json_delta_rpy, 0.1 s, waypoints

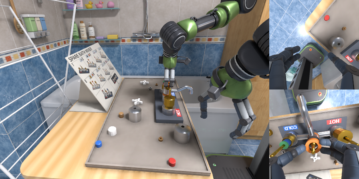R 529 -4 121, 0 1 -100, 4 100 1, 32, tips 0 -28 129, 12 21 131, -12 21 130. L 420 294 143, 0 0 -100, 61 -79 0, 74, tips 0 46 145, 12 -45 146, -12 -45 147. Base. Camera 606 650 406, 11 -90 -43, -99 -11 -3

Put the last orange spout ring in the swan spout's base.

{"right": {"position": {"x": -0.1, "y": 0.1, "z": -14.6}, "rotation": {"roll": -0.7, "pitch": -0.4, "yaw": 0.1}, "grip": 0.14, "thumb": {"thumb_x": 0.0, "thumb_y": 1.7, "thumb_z": -0.7}, "index": {"index_x": 0.0, "index_y": -2.1, "index_z": -0.9}, "middle": {"middle_x": 0.0, "middle_y": -2.1, "middle_z": -0.9}}, "left": {"position": {"x": 0.1, "y": -0.1, "z": -0.2}, "rotation": {"roll": 0.3, "pitch": -0.5, "yaw": -0.2}, "grip": 0.59, "thumb": {"thumb_x": 0.0, "thumb_y": 0.1, "thumb_z": -0.5}, "index": {"index_x": 0.0, "index_y": -0.5, "index_z": -0.1}, "middle": {"middle_x": 0.0, "middle_y": -0.8, "middle_z": -0.2}}, "base": {"forward": 0.2, "left": 0.0, "turn_left": 0.0}}
